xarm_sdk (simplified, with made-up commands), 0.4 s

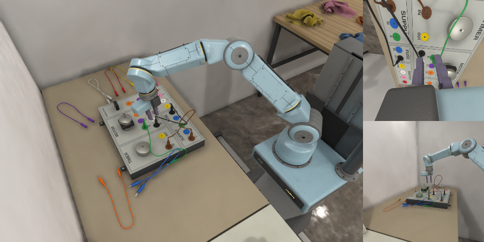R 546 -320 177, -11 13 -98, 96 27 -7, 20. Base. Camera 795 353 918, -32 -59 -74, -87 49 -2
arm.set_servo_cartesian([546.3, -320.2, 177.5, -175.8, -9.1, 105.3])
arm.set_gripper_position(241)
base.move(0.0, 0.0, 0.0)

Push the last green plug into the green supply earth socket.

arm.set_servo_cartesian([541.2, -277.1, 179.2, -174.4, -1.0, 120.2])
base.move(0.0, 0.1, 0.0)
